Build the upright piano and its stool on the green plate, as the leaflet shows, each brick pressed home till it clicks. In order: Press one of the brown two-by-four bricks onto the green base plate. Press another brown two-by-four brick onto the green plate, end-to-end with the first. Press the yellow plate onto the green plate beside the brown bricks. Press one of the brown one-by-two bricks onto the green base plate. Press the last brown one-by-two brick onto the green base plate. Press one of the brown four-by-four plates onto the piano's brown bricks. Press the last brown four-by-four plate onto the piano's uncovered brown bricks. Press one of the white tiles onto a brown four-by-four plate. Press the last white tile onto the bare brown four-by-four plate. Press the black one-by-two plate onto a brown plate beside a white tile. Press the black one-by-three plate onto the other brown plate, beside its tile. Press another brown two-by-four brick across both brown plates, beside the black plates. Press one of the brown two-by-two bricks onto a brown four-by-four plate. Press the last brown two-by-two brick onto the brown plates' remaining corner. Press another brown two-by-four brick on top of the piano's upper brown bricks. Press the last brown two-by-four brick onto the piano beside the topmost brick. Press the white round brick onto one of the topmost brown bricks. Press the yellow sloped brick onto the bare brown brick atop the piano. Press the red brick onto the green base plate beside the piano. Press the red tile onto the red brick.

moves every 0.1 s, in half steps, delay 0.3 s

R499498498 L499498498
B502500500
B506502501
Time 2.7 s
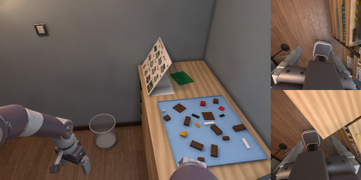C538 R529667307500600500593500463094e511560261 L436676350500600499593500462094e421567305

B512504503
B518506504
B524507505
B529509506
B535511508
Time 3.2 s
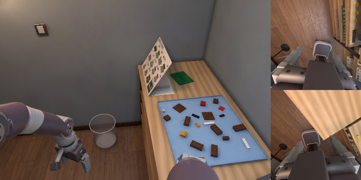C538 R529667310500600500593500463094e511561264 L435676353500600500593500463094e421567308

B540513509
B544514510
B548515510
B552517511
B556518512
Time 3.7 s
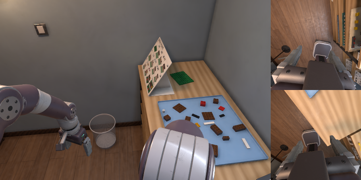C538 R527667333500600500594500466094e511561284 L433676373500600499594500465094e420567325

B559519513
B562520514
B563520514
B565521514
B566521514
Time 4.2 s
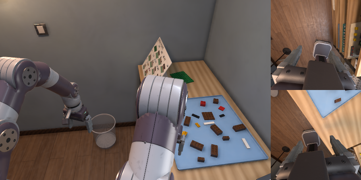C538 R524667368500600500595500470094e510561317 L428676404500600499595500470094e418567355

B566521515
B566521515
B565521514
B564521514
B561520514
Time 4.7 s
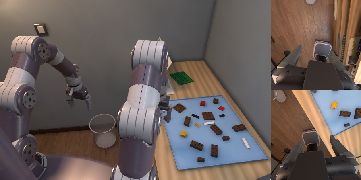C538 R518667410500600500597500476094e507560358 L420676440500600499597500475094e412567390

B560519513
B557518512
B553517511
B550516511
B545515510
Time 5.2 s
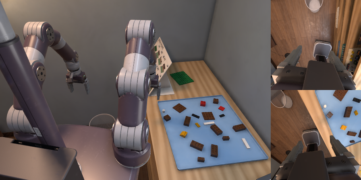C538 R510667449500600500598499481094e502560397 L411676474500600499598500480094e406567424

B541513509
B535511508
B530509507
B525508505
B519506504
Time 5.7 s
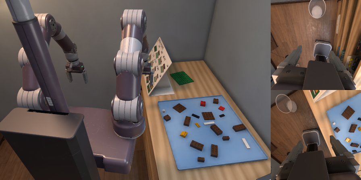C538 R503667478501600500599499484094e496560427 L403676500500600499599500484094e399567450

B513504503
B507502502
hold
hold
hold
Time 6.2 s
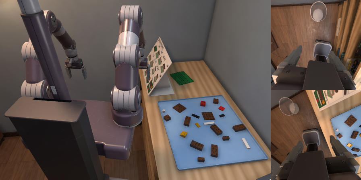C538 R500667491501600500599499486094e493560441 L399676510500600499599500485094e396567462

hold
hold
E495501
E476504
E448508
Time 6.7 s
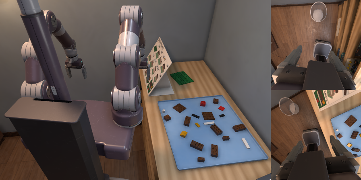C538 R500667490500600500599500486094e493560442 L399676510500600499599500486094e396567463

E415512
E385517
E362520
E349522
E347523
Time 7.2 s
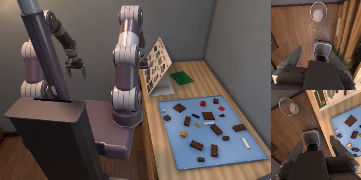C538 R500667490500600500599500486094e493560442 L399676510500600499599500486094e396567463

E354522
E373519
E400515
E433510
hold
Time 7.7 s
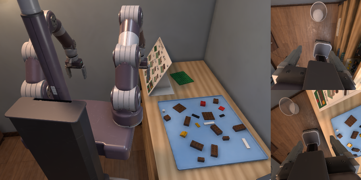C538 R500667490500600500599500486094e493560442 L399676510500600499599500486094e396567463

hold
hold
hold
hold
hold
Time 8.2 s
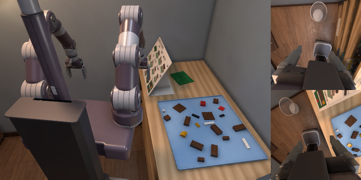C538 R500667490500600500599500486094e493560442 L399676510500600499599500486094e396567463

hold
R514490481500496500500
R532486461500490500500
R550500438500484500500
R563518423500478500474
R567530420500476500500
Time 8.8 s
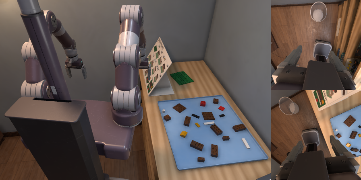C538 R502666488500600500599500489094e494560440 L399676510500600499599500485094e396567463

R570534418500474498464
R570536418498470498500
R570538418498468498500
R567538420500468498500
R568540418498466498500
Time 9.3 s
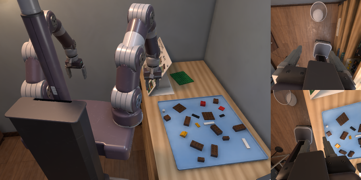C538 R519673468500600501599500511046e503557433 L399676510500600499599500486094e396567463

R568542418498464498500
R568542418498462498500
R567542420500464498500
R567542420500466498500
R567544420498466496500
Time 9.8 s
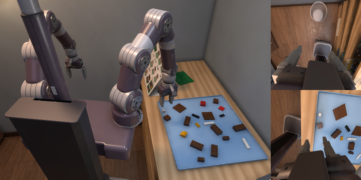C538 R538684446499600500591501542046e518561428 L399676510500600499599500486094e396567463

R567544420498466496500
R565544421498470498500
R565546421498472498500
R563546425498474498500
R556544431500476498500
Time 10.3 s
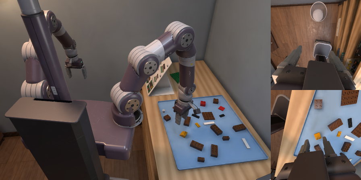C538 R556696425499600500573500569046e537571418 L399676510500600499599500486094e396567463

R547538444500482498500
R536532457498486498500
R521526472498490498500
R512520483
R505510492
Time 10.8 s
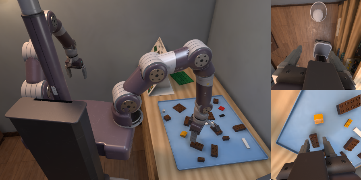C538 R572708408499600501557500582046e551583404 L399676510500600499599500486094e396567463

R500502496
hold
hold
hold
hold
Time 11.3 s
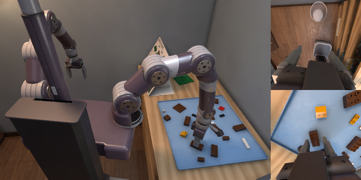C538 R574712405500600500554500584046e554588402 L399676510500600499599500486094e396567463

R496496500
hold
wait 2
R497512492500498498500
R497526490500496498500
R497530492
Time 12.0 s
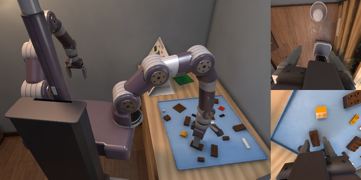C538 R574712405500600500554500584046e554588402 L399676510500600499599500486094e396567463

R498524496
R498512498
R498502498
hold
R498498500500500500460
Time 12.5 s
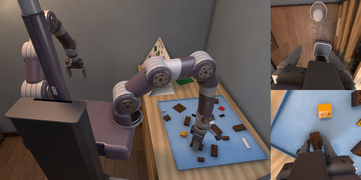C538 R574719404500600500552500585046e556593401 L399676510500600499599500486094e396567463

R498498500500500500460
R498498498500500500460
R498498498500500500490
R498498498500500500490
R498498498500498500490
hold
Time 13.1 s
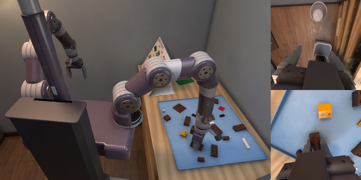C538 R574719404500600500553500585031e556594401 L399676510500600499599500486094e396567463

hold
hold
hold
R503478506500504500500
R513458515500510500500
R529450531502518500500
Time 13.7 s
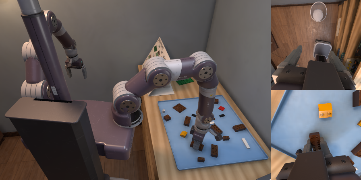C538 R574719404500600500552500586031e556594401 L399676510500600499599500486094e396567463

R544454546502526500500
R553460555500532500500
R551470555500534500500
R550476553502532500500
R548480548502530500500
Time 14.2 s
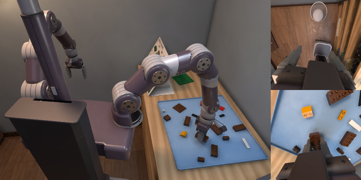C538 R582708412500600500565500576031e554588405 L399676510500600499599500486094e396567463

R546484546500526500500
R542488544500522498500
R533494535502516498500
R524500526502512498500
R517508516
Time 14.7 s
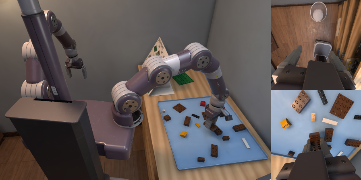C538 R595703426499600499584501554031e555590413 L399676510500600499599500486094e396567463

R507512507500504500500
R502506502
R498500500
hold
hold
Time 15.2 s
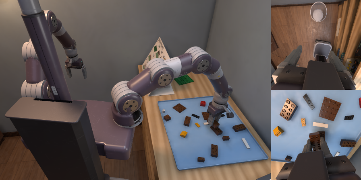C538 R601705432499600500588501547031e557596416 L399676510500600499599500486094e396567463

hold
B505500502
B515499505
B525499508
B534498511
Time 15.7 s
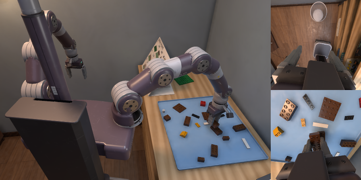C538 R601705432500600500588500547031e557596416 L399676510500600499599500486094e396567463

R499500506 B543498514
B551498517
B556498519
B559498520
B561497520
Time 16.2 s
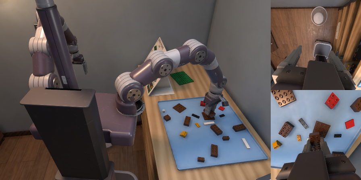C538 R602705456500600500586500551031e558596435 L397676526500600500599500490094e396567476

B563497521
B562498521
B558498520
B554498518
B547498515
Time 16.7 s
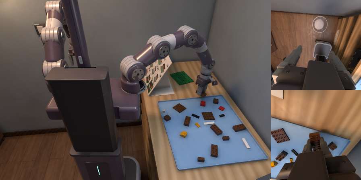C538 R601705502500600499582501557031e559596476 L392676555500600499600500497094e394567505

B539498513
B529498510
B520499507
B510500503
hold
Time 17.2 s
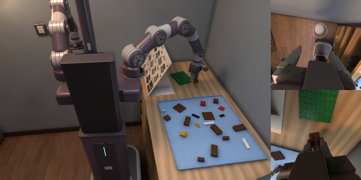C538 R598705537500600499578501562031e558596511 L386676578500600499600500503094e391567529

hold
hold
hold
hold
hold
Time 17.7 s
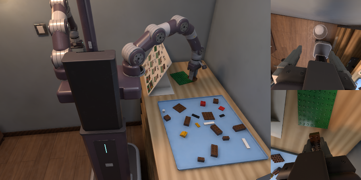C538 R598705541500600500578500563031e557596518 L385676580500600500600500504094e390567534

hold
hold
R496506520500506500500
R494514542500514500500
R494518552500524500500
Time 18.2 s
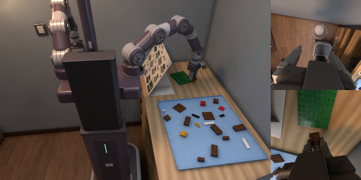C538 R598705542500600500578500563031e557596518 L385676581500600499600500504094e390567534

R493518554501530498500
R493514548501530498500
R493512540501526498500
R495510532502518501500
R497506524502512501500
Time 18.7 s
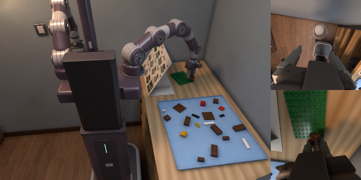C538 R596710554500600499589501546031e556603524 L385676581500600499600500504094e390567534

R497504518
R496504513501504498500
R496506505
R498506499
hold
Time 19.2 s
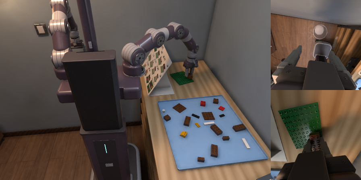C538 R596713562500600499594501534031e555609529 L385676581500600499600500504094e390567534

hold
hold
R493500496500498500500
R487504494
R491508495
R497508497
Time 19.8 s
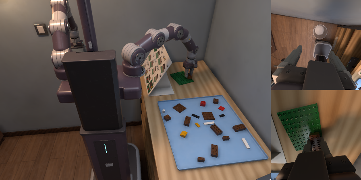C538 R596714562500600499594500533031e554611530 L385676581500600499600500504094e390567534

R499508498
R499510498
R499512498
R499514498
R497522497
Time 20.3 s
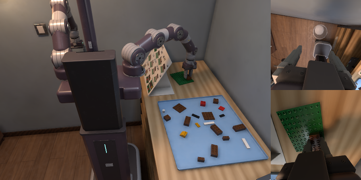C538 R594716562500600499594500534031e554612530 L385676581500600499600500504094e390567534

R497530497
R497532497
hold
hold
R497512497
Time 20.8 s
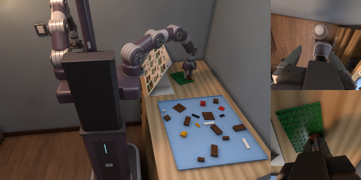C538 R594717562501600500594499534031e555614530 L384676581500600499600500504094e390567534

R497496497
R498492499
R498490499
hold
R497494497
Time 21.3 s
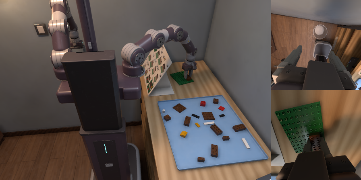C538 R594717562500600499594500534031e554612530 L385676581500600499600500504094e390568534

R499502498
R498508499
R498512499
R499516498
R499522498502500501500
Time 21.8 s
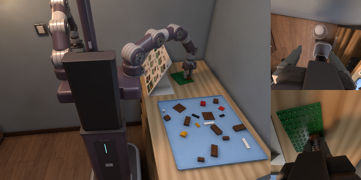C538 R594717562500600499594500534031e554612530 L385676581500600499600500504094e390567534

R499528498
R499528498
R499524498
hold
hold
